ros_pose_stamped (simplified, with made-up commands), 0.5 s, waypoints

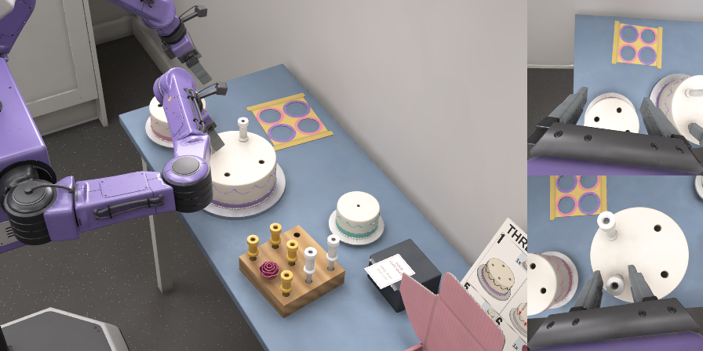R 544 19 135, 42 4 -90, 8 -100 -1, 46. L 609 238 183, 46 -7 -88, -15 -99 0, 94. Base. Camera -41 -1410 1474, 33 65 -69, 89 -45 1
right_pose: {position: {x: 0.5437, y: 0.0187, z: 0.1352}, orientation: {x: -0.975, y: -0.040, z: -0.218, w: 0.012}}
right_gripper: {position: 0.0463}
left_pose: {position: {x: 0.6092, y: 0.2381, z: 0.1833}, orientation: {x: 0.968, y: -0.074, z: 0.240, w: 0.018}}
left_gripper: {position: 0.0940}
base: {forward: 0.0000, left: 0.0000, turn_left: 0.000}

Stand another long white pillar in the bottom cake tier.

right_pose: {position: {x: 0.5501, y: -0.0056, z: 0.1968}, orientation: {x: -0.975, y: -0.037, z: -0.220, w: 0.007}}
left_pose: {position: {x: 0.6089, y: 0.2379, z: 0.1835}, orientation: {x: 0.968, y: -0.074, z: 0.240, w: 0.018}}
